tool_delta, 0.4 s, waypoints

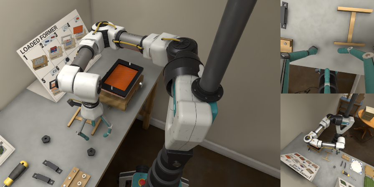R -115 844 505, 1 100 1, 70 -1 72, 67, tips 0 -39 200, 35 20 200, -36 20 200. Base. Camera 930, 7 75 66, 100 -9 0

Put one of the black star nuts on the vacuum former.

R476454538501501449481t500510499i490495499m509495499 B500500500
